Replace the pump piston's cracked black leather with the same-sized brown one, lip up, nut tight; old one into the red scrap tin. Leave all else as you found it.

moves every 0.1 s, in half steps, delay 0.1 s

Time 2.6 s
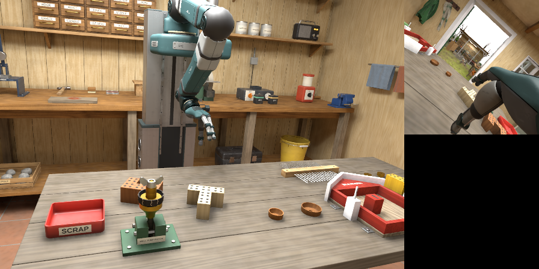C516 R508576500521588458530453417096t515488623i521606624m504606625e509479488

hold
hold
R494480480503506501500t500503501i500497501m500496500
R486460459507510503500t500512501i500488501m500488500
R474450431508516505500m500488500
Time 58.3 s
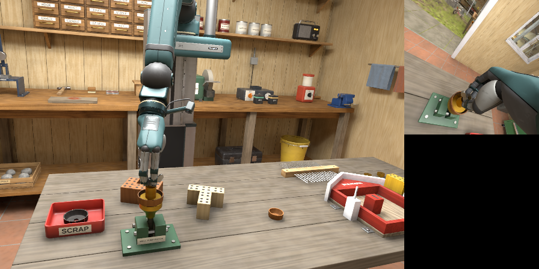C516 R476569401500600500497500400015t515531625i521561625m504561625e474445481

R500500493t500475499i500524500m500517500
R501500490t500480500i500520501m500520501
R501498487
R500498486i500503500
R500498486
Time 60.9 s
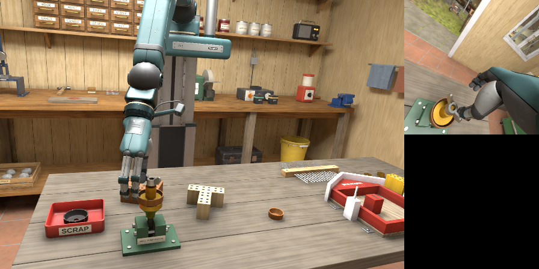C516 R471569394500600500494500400056t514514625i521585625m504586626e472449480

R558502498500490500500t500494500
R550500470500492500500t502494499
R526500452t504496500
R499500446500500500500t505500500
R471500455500506500500t505503500
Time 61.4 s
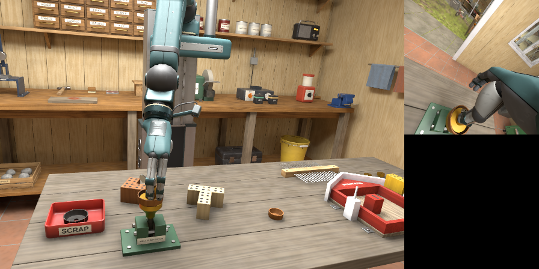C516 R481569392500600500501500400067t511504624i521585625m504586626e477452480

R450500470500508500500t503506500
R442500499500510500500t501507500
R448500526498508501500t498507500
R470500550t495504500
R498500559500500500500t494501500
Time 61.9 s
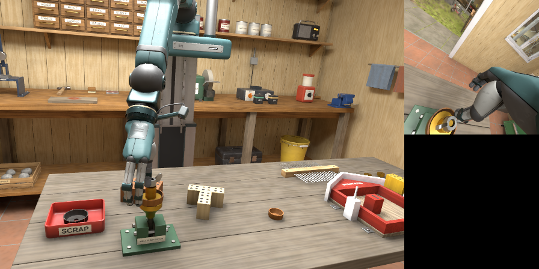C516 R471569387500600500495500400061t521510624i521585625m504586626e472456480

R527502549500496500500t493498500
R551504531500492500500t495496501
R559502500500490500500t498495501
R552500474500492500500t501495501
R529500453t504497500
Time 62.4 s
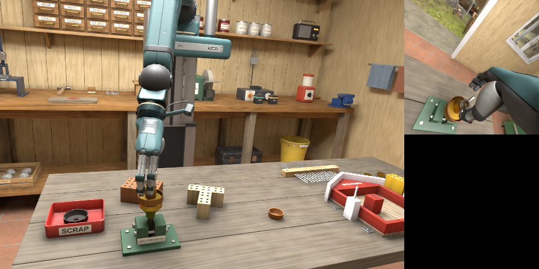C516 R479570395500600500499500400062t509509624i521585625m504586626e476450480

R503500446t506500500
R474500452500504500500t506503500
R452500469500508500500t504506500
R441500498500510500500t502507500
R447500525500508500500t499507500
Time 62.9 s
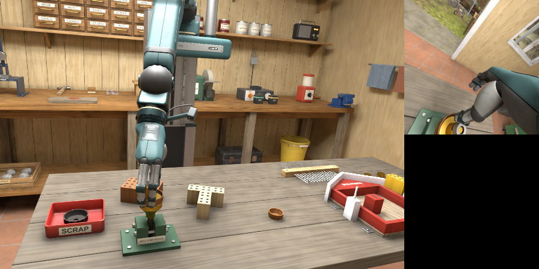C516 R477570386500600500498500400067t518504624i521585625m504586626e475458480

R468500547t496504500
R494500556t494501500
R525502550500496500500t493498500
R549504535500492500500t495495500
R560502504500490500500t498494500
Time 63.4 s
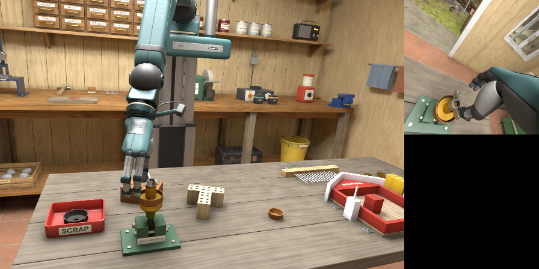C516 R471570395500600500495500400056t515514624i521585625m504586626e472449480

R554500477500490500500t501494500
R533500455t503496500
R506500446500500500500t505499500
R476500451500504500500t505502500
R452500467500508500500t504505501
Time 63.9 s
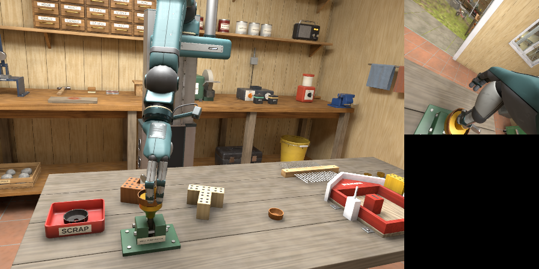C516 R481570389500600500501500400068t512503624i521585625m504586626e477454480

R442500495500510500500t501507501
R445500521497510499500t498507500
R466500546t495505500
R492502558t494502500
R522502552501496502500t494499500
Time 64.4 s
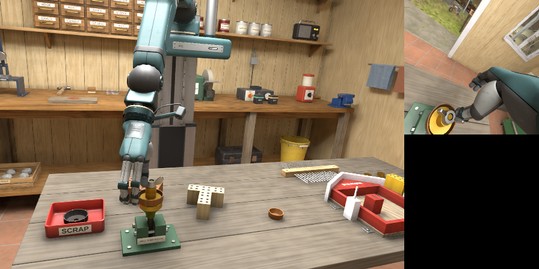C516 R470570389500600499493499400059t520512624i521585625m504586626e471454480

R547502536503492501500t495496500
R558502505501490502500t498495500
R555502481500490500500t501494500
R534500468t503495500
R512500466t505498500
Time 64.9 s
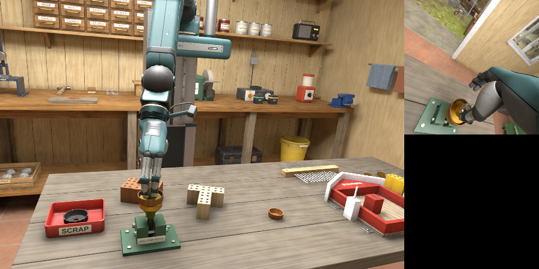C516 R479570395500600500500500400062t510508624i521585625m504586626e476450480

R498498471t506501500
R494498476t506504500
R492498481500502500500t505507500
R490498485t503508500
R490500488t501510500
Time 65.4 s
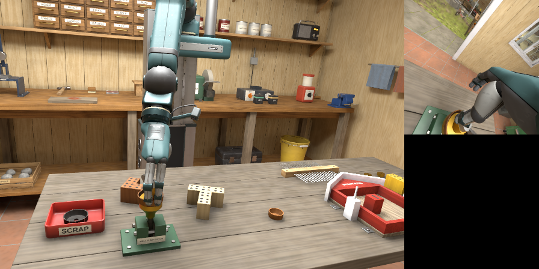C516 R480570389500600501500501400069t516502624i521585625m504586626e477455480

R490498488497502499500t500511500
Rt499512500
Rt498513500
Rt497514500
Rt496516500
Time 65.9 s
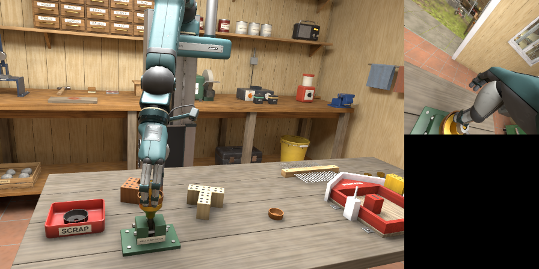C516 R479570388500600500499500400068t519502624i521585625m504586626e476456480

R498498494t495517500
R504498502t495518500
R510496512498498501500t495518500
R510490520t495517499
R507478522500498500500
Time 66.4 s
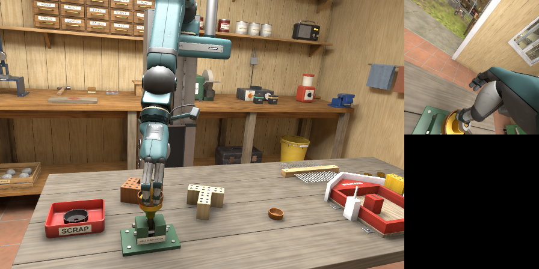C516 R480570390500600500499500400062t515509625i521585625m504586626e476454480

R501456521t498508499
R497438521500500500500t499502500
R493434540t501494501
R489438564500502500500t502489501
R487440580t502490500
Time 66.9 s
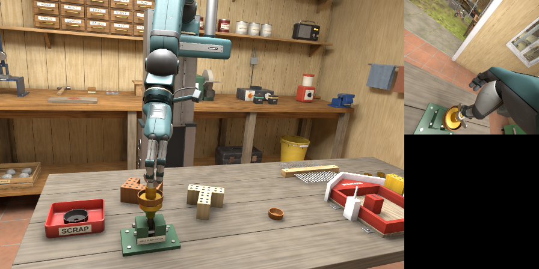C516 R480559396500600499500499400051t513519624i521585625m504586626e476439482

R486442581502504499500t501493500
R486452571
R489466553
R495482529
R498492511
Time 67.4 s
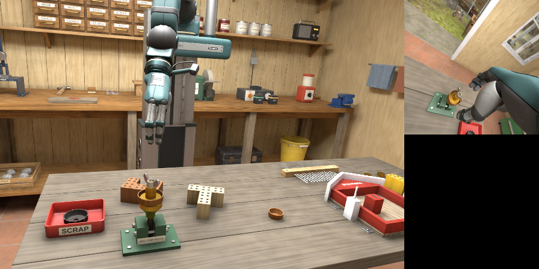C516 R477546414500600499498499400062t515508625i521585625m504586626e475419490

hold
hold
R500500500500500500500
hold
hold
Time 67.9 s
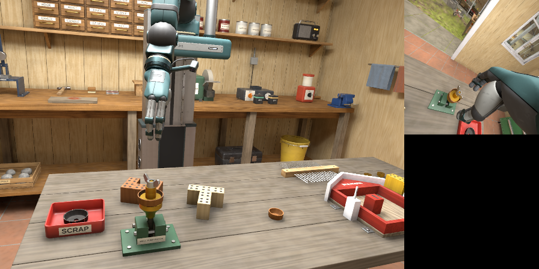C516 R476545415500600500497500400062t515508625i521585625m504586626e475418491

hold
hold
hold
hold
hold
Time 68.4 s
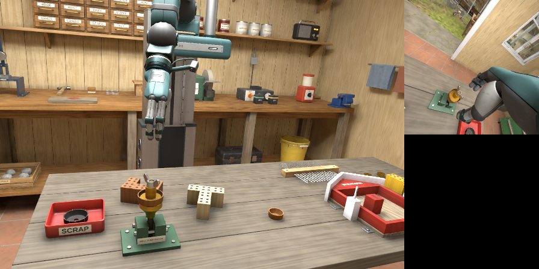C516 R477545415500600500498500400062t515508625i521585625m504586626e475418491

done
